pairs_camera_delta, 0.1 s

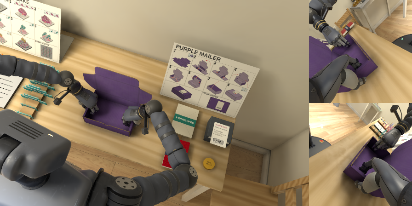R -110 104 1312, -1 45 89, -98 -17 7, 17, tips 15 29 124, 23 62 125, 6 61 124, -10 43 56, -22 41 52. L -325 31 1326, -13 41 90, -90 -43 7, 19, tips 16 -31 124, 23 -66 125, 6 -64 124, -10 -43 55, -22 -41 51. Base. Camera 1265, 9 -44 -89

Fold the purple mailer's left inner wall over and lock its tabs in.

R: position x=+3 y=-8 z=-13 rotation rx=-0.2 ry=-1.1 rz=+0.5 grip=+14 thumb thumb_x=+0 thumb_y=-8 thumb_z=+1 index index_x=+1 index_y=+9 index_z=+1 middle middle_x=+0 middle_y=+10 middle_z=+1 ring ring_x=+0 ring_y=-2 ring_z=+9 little little_x=+1 little_y=-2 little_z=+3 | L: position x=+1 y=-7 z=-12 rotation rx=-0.8 ry=+0.3 rz=-0.2 grip=+12 thumb thumb_x=-1 thumb_y=+9 thumb_z=+0 index index_x=+0 index_y=-6 index_z=+0 middle middle_x=+0 middle_y=-7 middle_z=+1 ring ring_x=+0 ring_y=+3 ring_z=+9 little little_x=+1 little_y=+1 little_z=+3 | base forward=+0 left=+0 turn_left=+0.0
